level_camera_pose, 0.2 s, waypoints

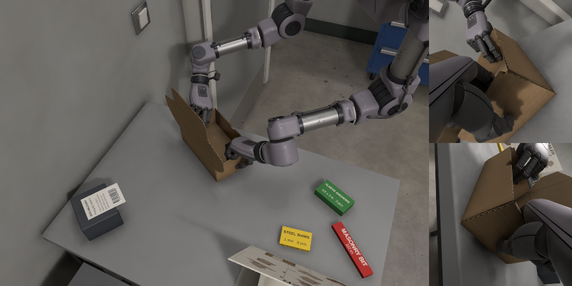R -110 987 880, -37 87 -33, 38 -18 -91, 4, tips 14 57 121, 23 73 126, 5 78 124, -12 42 54, -28 40 51. L 16 968 690, -45 89 -5, 52 22 -83, 21, tips 17 -30 123, 22 -67 125, 5 -65 124, -12 -41 61, -27 -39 55. Base. Camera 1012, -4 78 62, 100 5 0
R473747470463587467538482409004t500500500i500500500m500500500r500500500l500500500 L504742423455589495552522417021t500500500i500500500m500500500r500500500l500500500 B500500500

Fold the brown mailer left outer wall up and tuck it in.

R474749470462587469539485409001t507528483i498474493m500490499r500501502l500500501 L503744421449586492550523416005t500486496i499507498m500505499
